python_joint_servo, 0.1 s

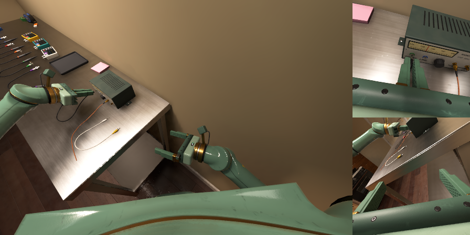R joints -6 23 -34 121 -125 32 -35, 343 12 873, 46 87 -19, 75 -50 -43, 110. L joints 47 54 -43 68 -80 54 -80, 622 365 898, 60 -59 -54, -71 -71 0, 6. Torso joints 322. Head -6 57. Camera 142 -7 1345, 55 -6 -83, -10 -100 0
right.servo_j([-0.105, 0.405, -0.586, 2.110, -2.189, 0.564, -0.610])
right.gripper.move(0.110)
left.servo_j([0.828, 0.934, -0.744, 1.179, -1.398, 0.934, -1.392])
left.gripper.move(0.006)
torso.move(0.322)
head.move(-0.100, 0.988)

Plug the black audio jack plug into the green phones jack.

right.servo_j([-0.104, 0.406, -0.586, 2.108, -2.186, 0.564, -0.611])
left.servo_j([0.841, 0.919, -0.751, 1.166, -1.407, 0.933, -1.387])
left.gripper.move(0.000)
